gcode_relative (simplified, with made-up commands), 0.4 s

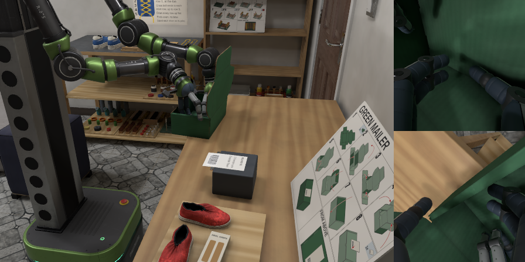R 577 -106 873, 37 -31 -88, -57 67 -47, 72, tips 0 -45 146, 12 44 146, -12 44 146. L 621 -2 831, 3 -68 -73, 24 72 -65, 26, tips 0 21 145, 12 -21 146, -12 -21 147. Base. Camera 795 -1217 1378, -17 88 -44, 98 18 -1

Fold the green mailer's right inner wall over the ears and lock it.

T1 G91 G1 X2.5 Y4.4 Z-0.3 A-4.8 B-1.5 C10.9 S71.7
T2 G91 G1 X0.0 Y0.0 Z0.0 A0.0 B0.0 C0.0 S57.9
